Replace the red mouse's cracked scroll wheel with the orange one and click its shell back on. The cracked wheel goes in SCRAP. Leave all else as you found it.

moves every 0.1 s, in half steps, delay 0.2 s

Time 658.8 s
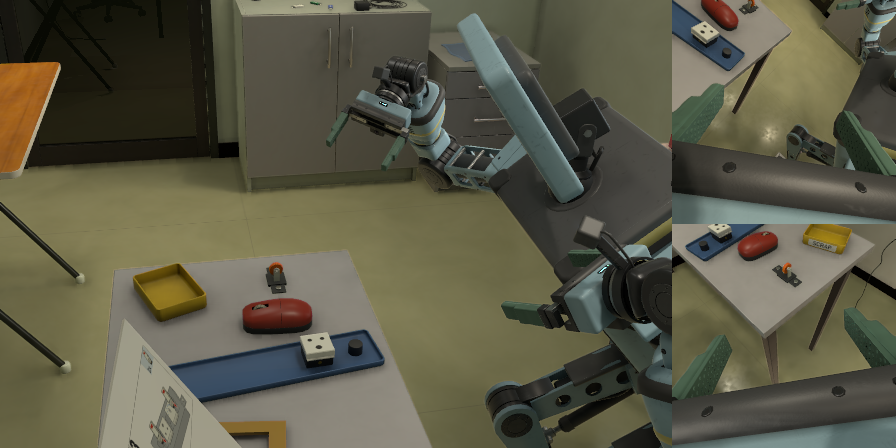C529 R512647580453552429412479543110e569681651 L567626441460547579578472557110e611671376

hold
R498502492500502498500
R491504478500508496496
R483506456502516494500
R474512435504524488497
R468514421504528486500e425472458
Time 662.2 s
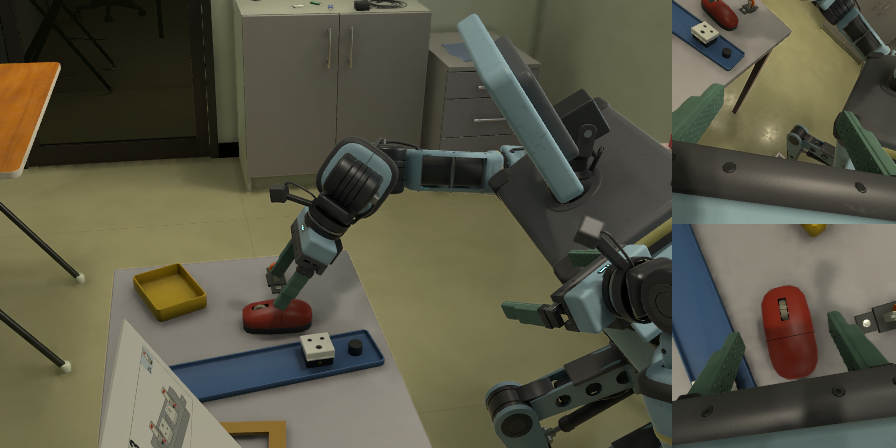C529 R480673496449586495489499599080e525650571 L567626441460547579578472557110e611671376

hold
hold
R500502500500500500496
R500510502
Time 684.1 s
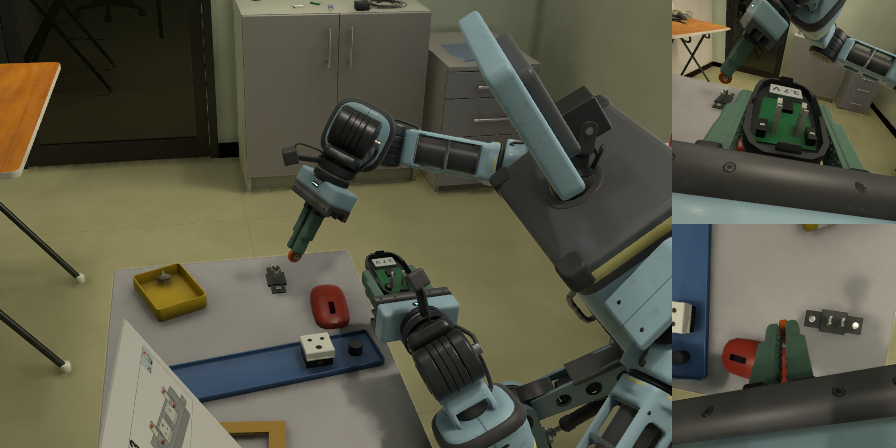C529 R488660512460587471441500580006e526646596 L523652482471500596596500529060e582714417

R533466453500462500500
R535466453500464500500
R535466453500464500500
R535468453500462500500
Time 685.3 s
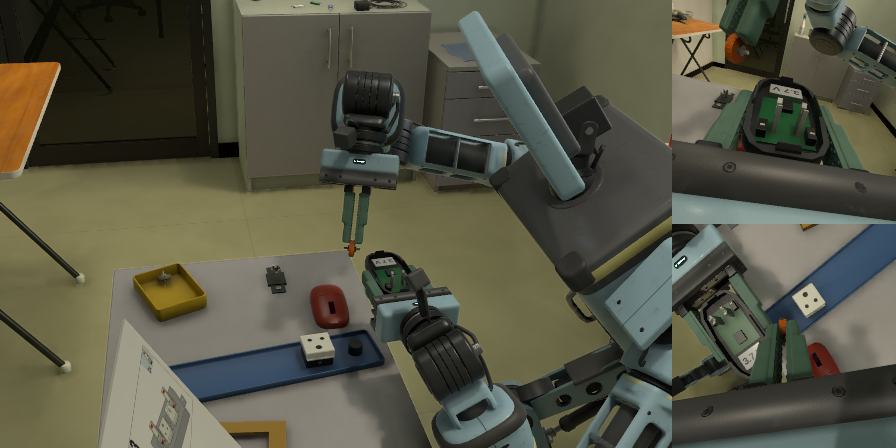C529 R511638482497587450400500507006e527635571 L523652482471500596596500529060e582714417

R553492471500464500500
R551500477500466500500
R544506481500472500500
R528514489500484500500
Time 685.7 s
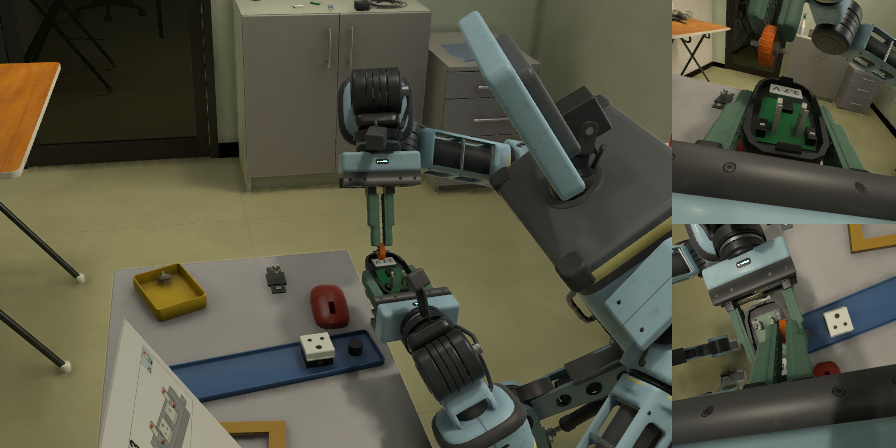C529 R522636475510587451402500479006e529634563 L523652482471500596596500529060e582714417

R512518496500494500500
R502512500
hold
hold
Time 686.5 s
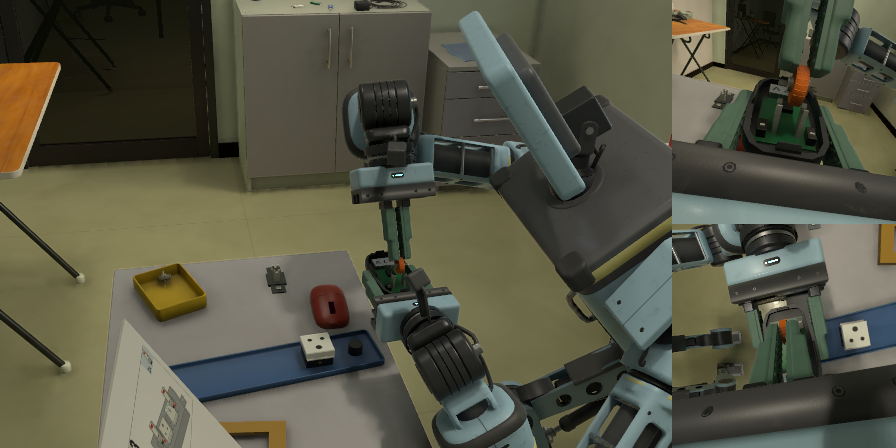C529 R526641473514587452404500472006e528638562 L523652482471500596596500529060e582714417

R502506500
R504506502
R506506502
R506504502
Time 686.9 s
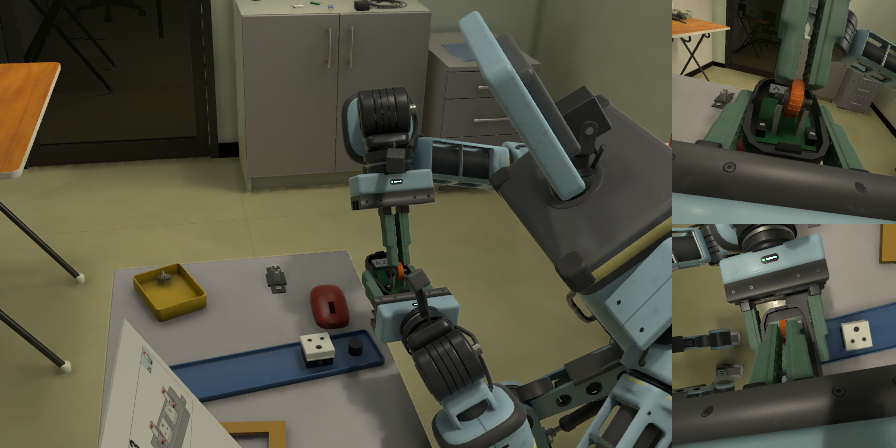C529 R526643473513586452404500472006e528639563 L523652482471500596596500529060e582714417

R502504500
R498506498502498498500
hold
hold
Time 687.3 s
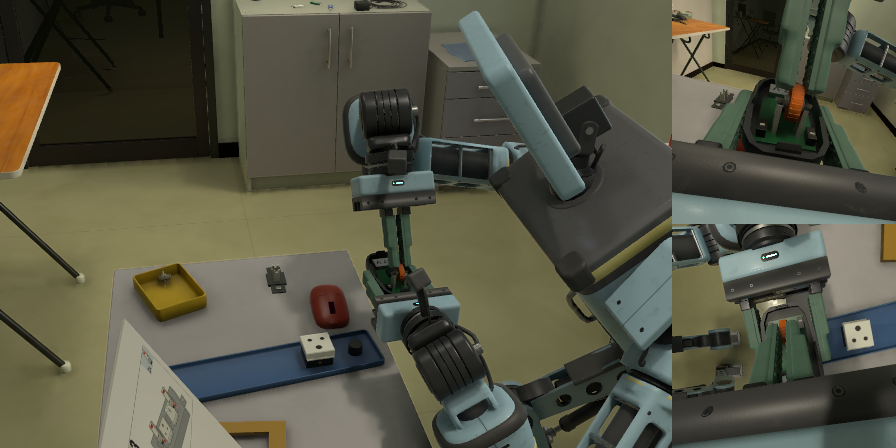C529 R526643473514586452404500472006e527639563 L523652482471500596596500529060e583714417

hold
R500500500500500500500
hold
hold
hold
R500500500
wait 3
R500500500500500500512
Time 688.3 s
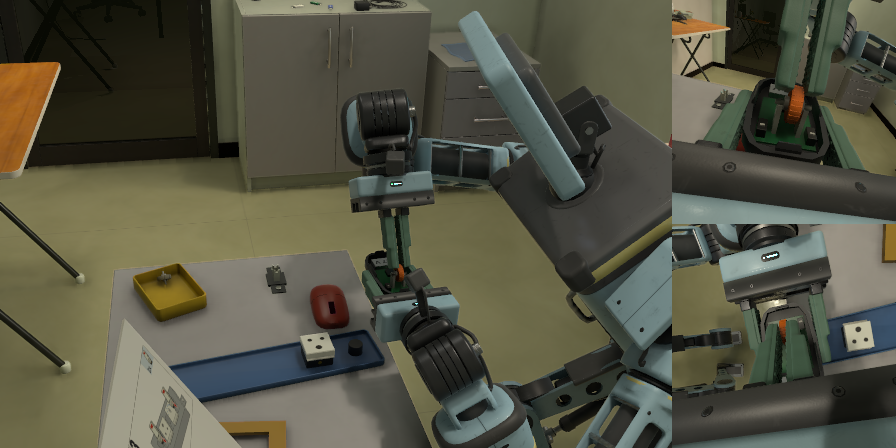C529 R526643473514586452404500472006e528639563 L523652482471500596596500529060e582714417

hold
hold
hold
hold
R500492500
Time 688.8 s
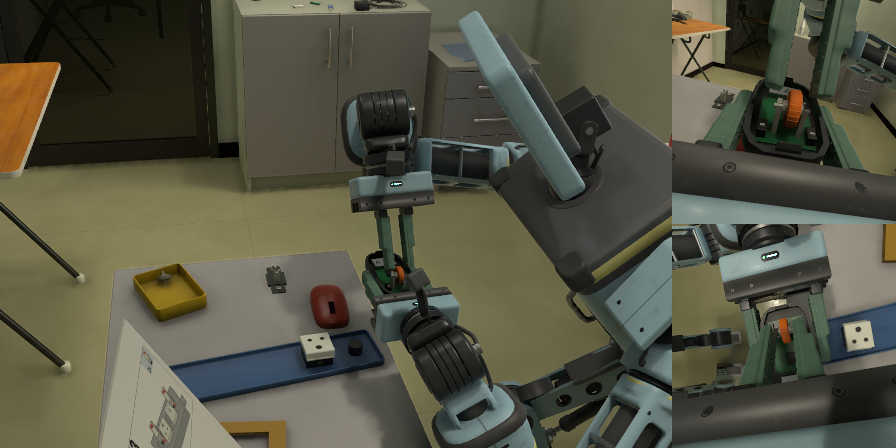C529 R526643473514586452404500472018e528639563 L523652482471500596596500529060e582714417

R500482500
R490476512
R473476531500502500500
R455482551500506500500
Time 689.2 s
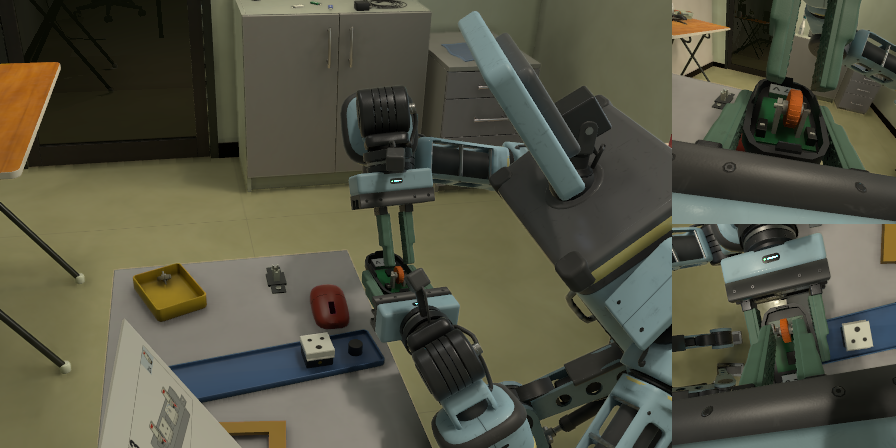C529 R526641473514586452404500472018e528637563 L523652482471500596596500529060e582714417

R442492566500506500505
R438508572500506500500
R440526572500506500521
R452548561500508500500
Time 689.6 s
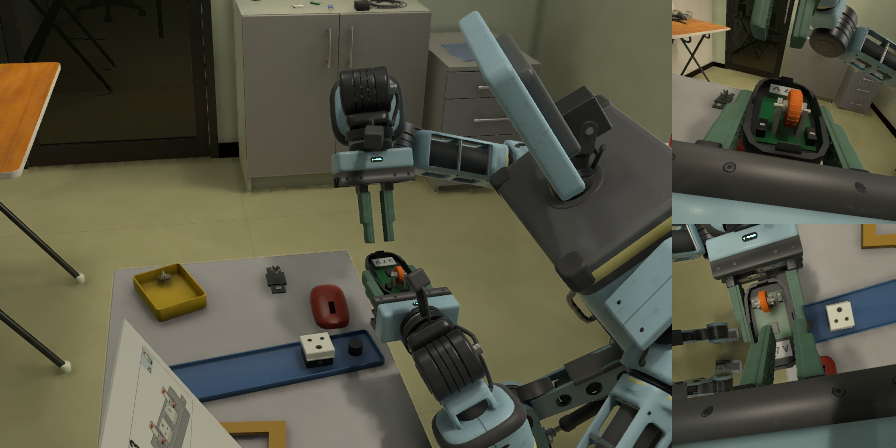C529 R515638485513586451403500475023e526638573 L523652482471500596596500529060e582714417

R463570551500508500524
R473584543500506500500
R481588537500506500521
R485588532500506500500
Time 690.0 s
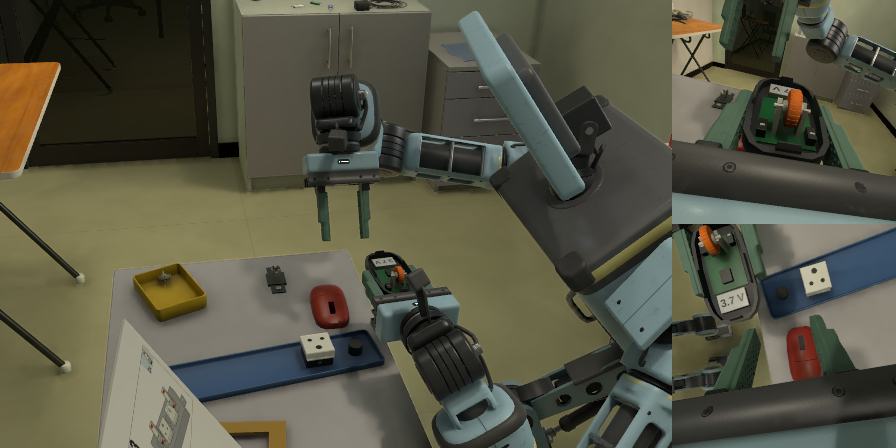C529 R505650498510586450402500481061e524649585 L523652482471500596596500529060e582714417

R487586530500504500505
R489572522500504500500
R494550512
R498526504
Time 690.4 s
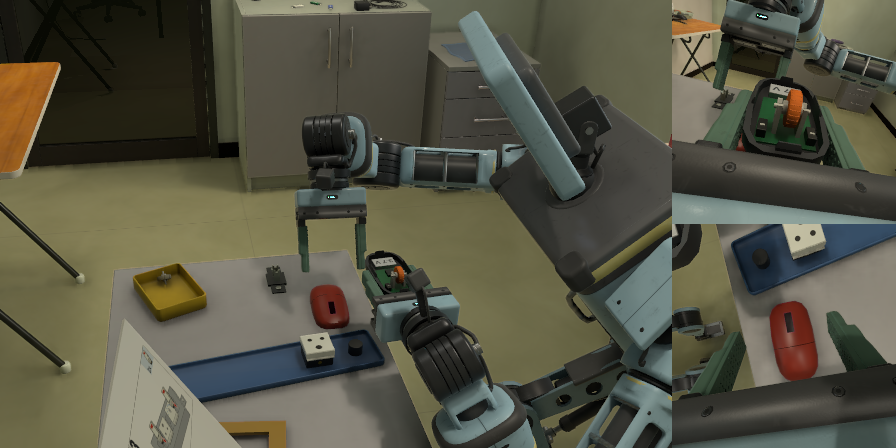C529 R502669505508586450401500485080e525661595 L523652482471500596596500529060e582714417

hold
hold
hold
R500500500
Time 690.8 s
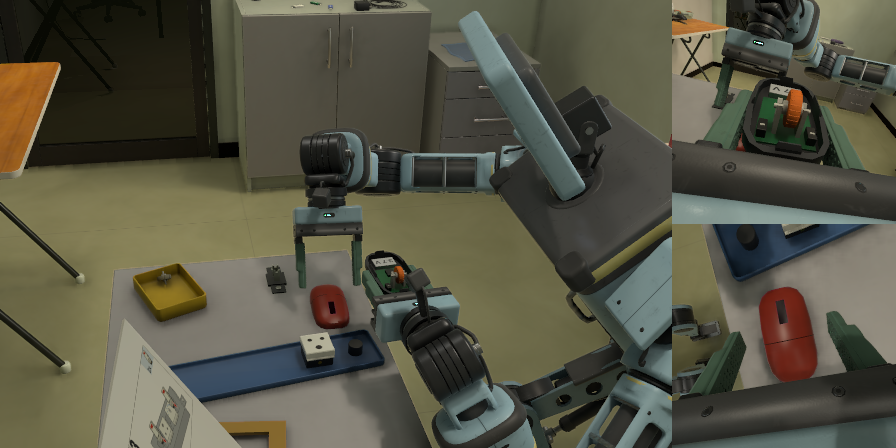C529 R501674506507586450401500485080e526663596 L523652482471500596596500529060e582714417

R500504500
R500518500
R500532500500500500495
R500542500
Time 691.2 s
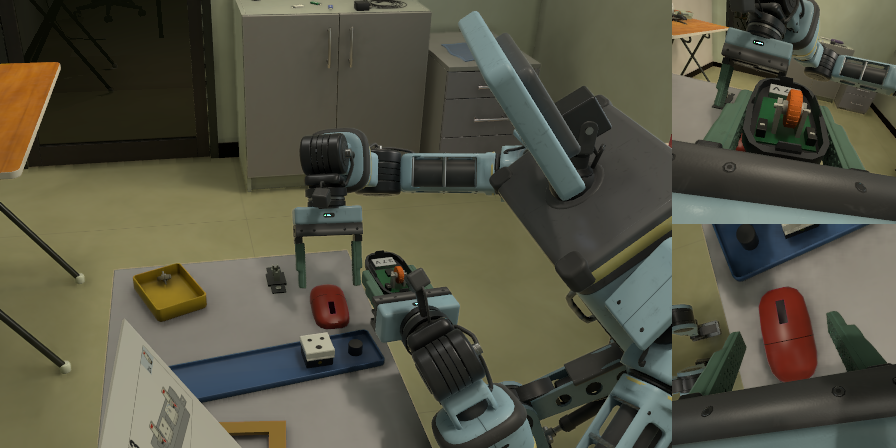C529 R501675506507586450401500485080e526664596 L523652482471500596596500529060e582714417

R500542500
R500530500
R500514500
R500504500
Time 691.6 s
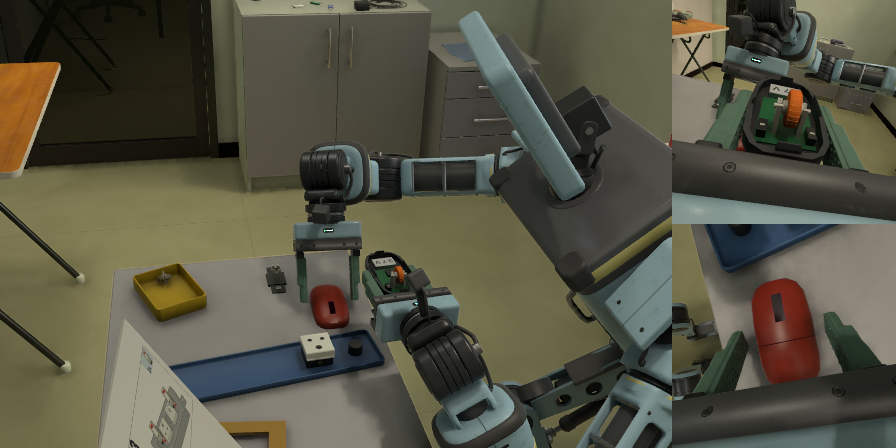C529 R501683506507586450401500485075e527668598 L523652482471500596596500529060e582714417

hold
R500500500500500500494
hold
R500500500500500500494
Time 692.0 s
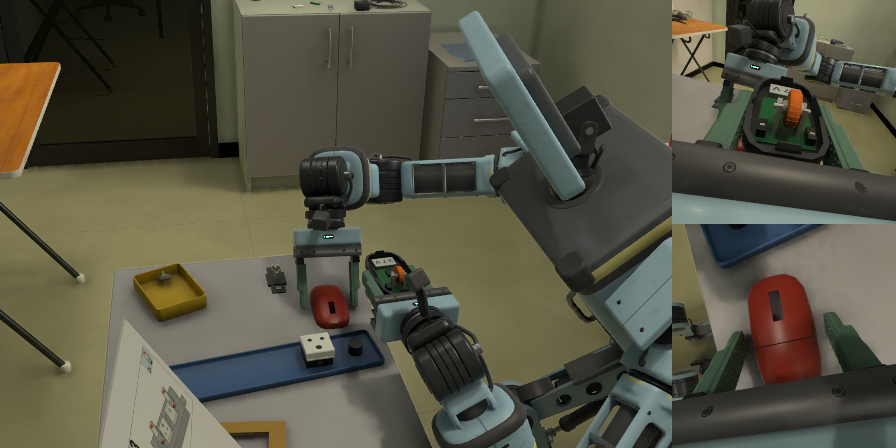C529 R501684506507586450401500485075e527669598 L523652482471500596596500529060e582714417

hold
R500500500500500500494
hold
R500500500500500500494
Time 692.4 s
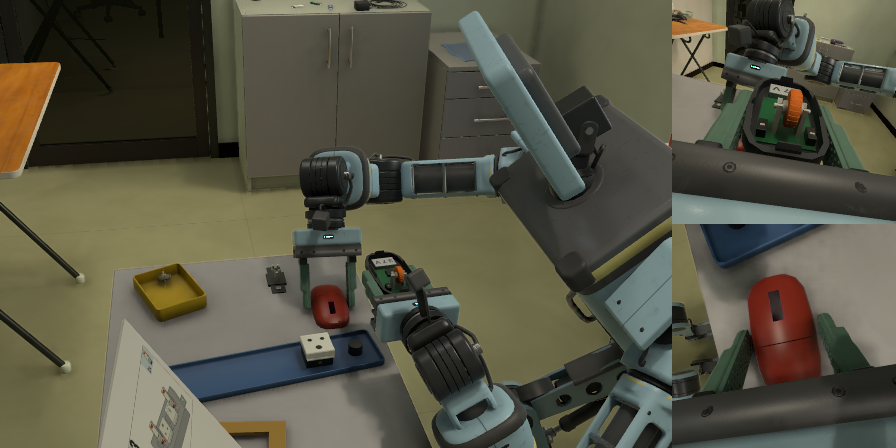C529 R501684506507586450401500485060e527669598 L523652482471500596596500529060e582714417

hold
hold
hold
R500484500500500500504
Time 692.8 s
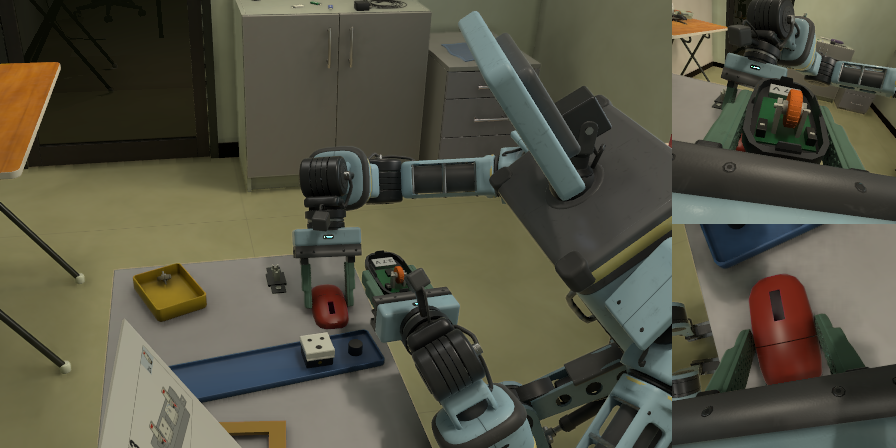C529 R501684506507586450401500485059e527669598 L523652482471500596596500529060e582714417

R500464500
R500442500500498500500
R500424498
R498408496500496500500
